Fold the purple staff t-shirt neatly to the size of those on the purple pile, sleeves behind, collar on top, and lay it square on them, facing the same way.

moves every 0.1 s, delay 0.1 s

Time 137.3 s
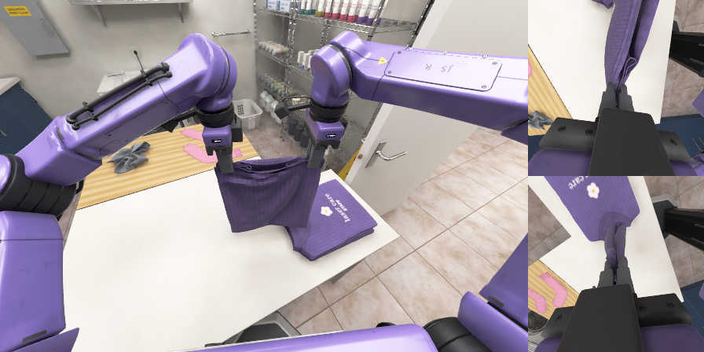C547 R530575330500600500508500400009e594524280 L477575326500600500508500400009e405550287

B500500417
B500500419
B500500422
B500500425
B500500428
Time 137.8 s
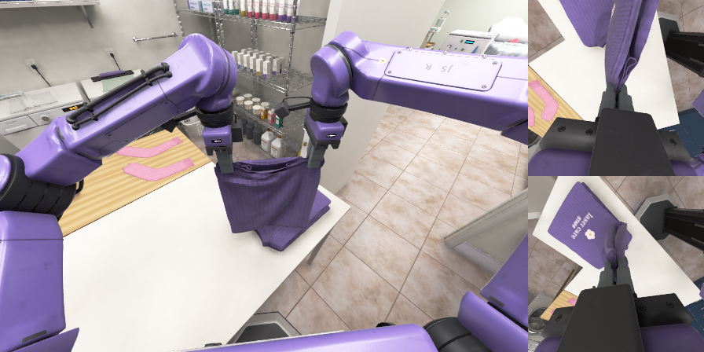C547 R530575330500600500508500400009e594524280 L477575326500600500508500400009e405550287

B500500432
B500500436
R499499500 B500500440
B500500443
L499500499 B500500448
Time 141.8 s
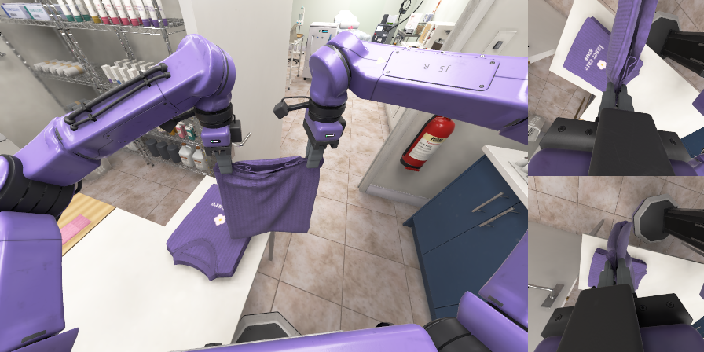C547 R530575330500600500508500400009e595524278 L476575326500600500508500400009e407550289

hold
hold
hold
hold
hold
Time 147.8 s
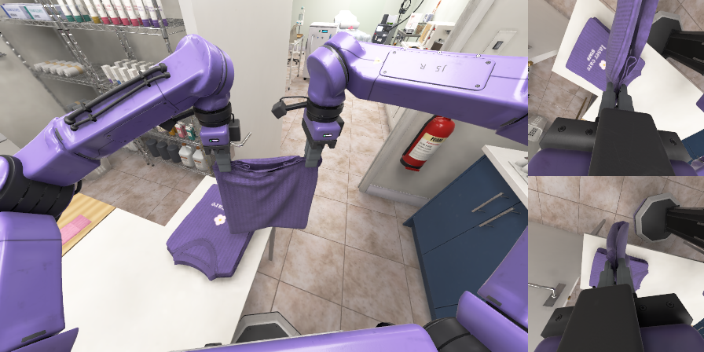C547 R529575331500600501507501400009e594524279 L475575328500600501507501400009e406550289

R489500512504505500500 L488500521504505500500
R488500513504505500500 L488501522504505500500
R488501514505505500500 L487501524505505500500
R487501515505506500500 L486502525505506500500e498507501
R486502516506506500500 L485502527505506500500
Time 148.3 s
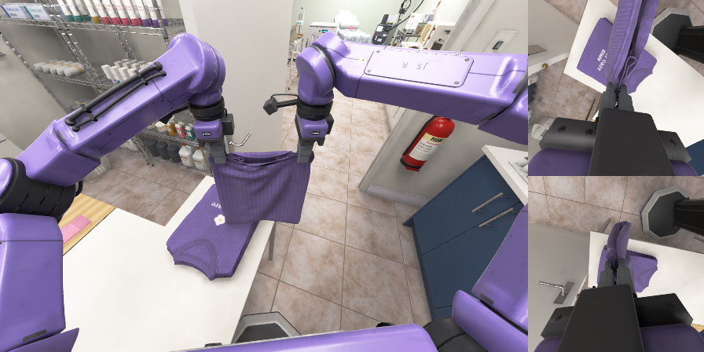C547 R524575336501600506501506400009e590523281 L471575336501600506501506400009e406552290

R485502517506506500500 L485502527505506500500
R484502517506507500500 L485503528506506500500
R484503518505507500500 L485503529506507500500
R484503518505507500500 L485503530506507500500
R484503518506507500500 L484503530506507500500e503518506
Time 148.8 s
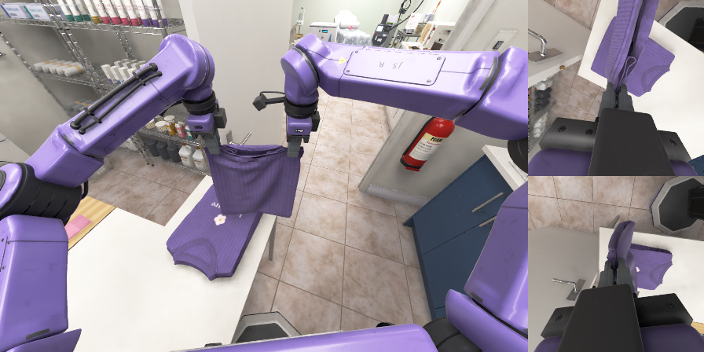C547 R519576342502599512493512401009e584523285 L466576346502599512493512401009e406555291

R483503518506507500500 L484503531506506500500
R483503518507507500500 L484504531507506500500
R483504518507507499500 L485505531507507500500
R483505518508506499500 L485505531508507499500e501513502
R483504519508507498500 L485505531508507498500e499510501
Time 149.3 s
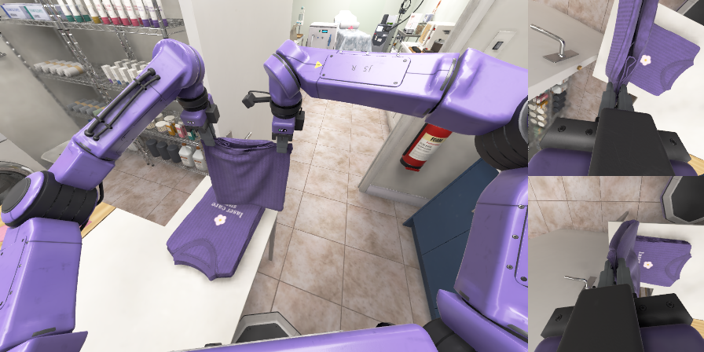C547 R512578350504598520483520403009e577523288 L459578359504598520484520403009e407562293

R483505519508506498500 L485505530508507498500e500513501
R483505518508507498500 L485505529508506498500
R483507517508506498500 L486507528508506498500
R484506517508506499500 L487506528508506498500
R485507516507506499500 L488507527508506498500
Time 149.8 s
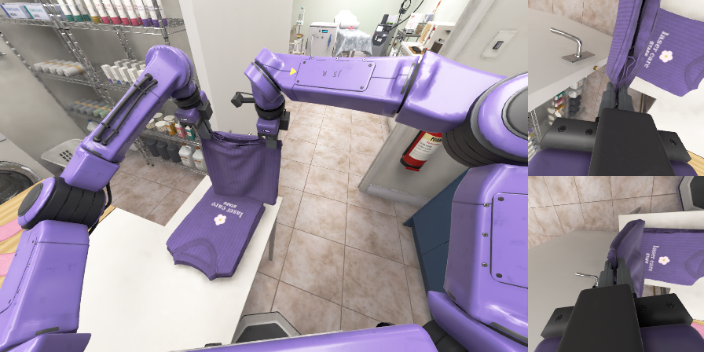C547 R506580357509595529476530408009e568524291 L454580371508596528476530408009e408567294

R486507516507506499500 L488506526508506499500
R486507515507506498500 L489507525507505499500e500504500
R486506514506505498500 L489506524507505499500e500503500
R487506513506505498500 L490506522506505499500e500503499
R488506512506504499500 L491505520506505498500
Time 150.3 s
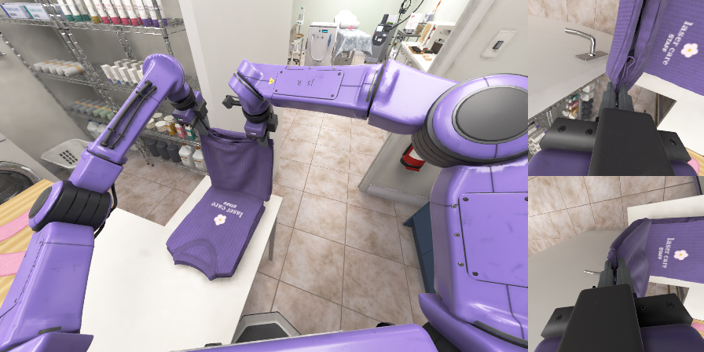C547 R500582363513592536470538412009e559526293 L450582380513593535470538412009e409569294

R490505511505504499500 L492505518505504499500
R491505509505503499500 L493505515505503499500
R494503506 L495503510
hold
R499500501501501500500 L499500502
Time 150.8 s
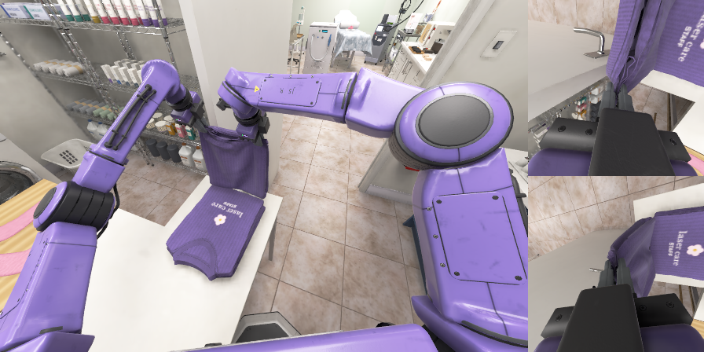C547 R496585368517590541467544417009e553528295 L446585388516590541466544417009e409570294

R500499500
hold
hold
hold
hold
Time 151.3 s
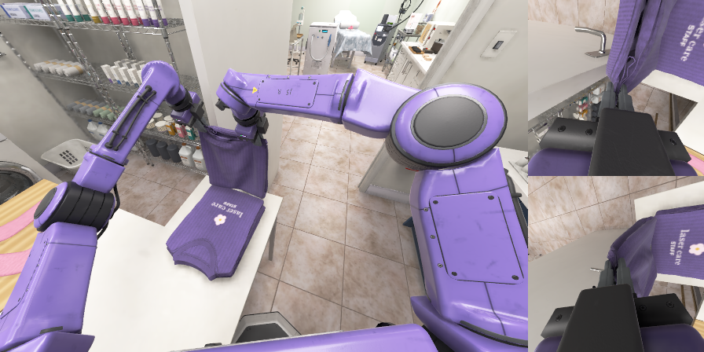C547 R495585369517589542466545418009e552528295 L446585389517589542466545417009e409570295

hold
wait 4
Re505505505
Re510514512
Re515524518
Re515530520
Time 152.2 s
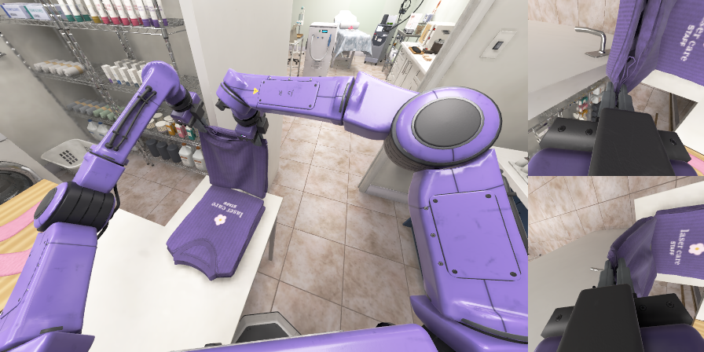C546 R495585368517589542466545417009e553530296 L446585389517589542466545417009e409571295

Re513533520
Re511535519
Re508535517
Re505536515
R501501501e503533512 L500501500
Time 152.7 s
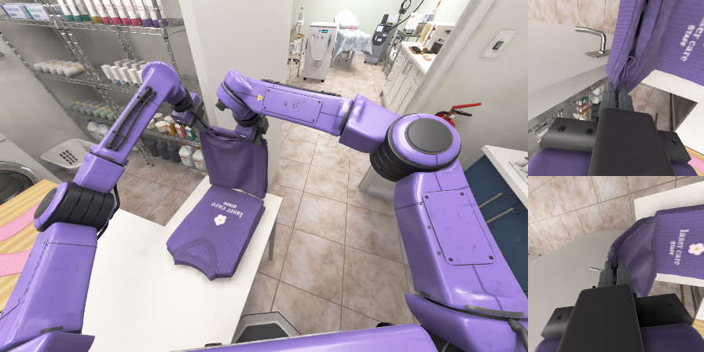C547 R495585368517589542466545417009e558542304 L446585389517589542466545417009e409571294

R503505504502500499500e503526509 L502504503502501499500
R505509507503500499500 L504508506503501499500
R505512507504500499500 L505511507504501498500e496505499
R504512506505500499500 L504511506504500498500e493504497
R501511501 L502510502504500498500
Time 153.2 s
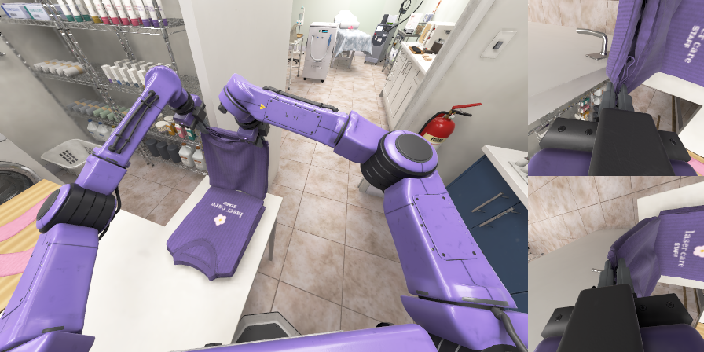C547 R497588370518588544467547419009e560552307 L447588391518588544466547419009e409572294

R499508496503500499500 L499509496
R496507489 L496507489
R494506483 L493506482
R492505478 L492505478
R491505475 L491505475
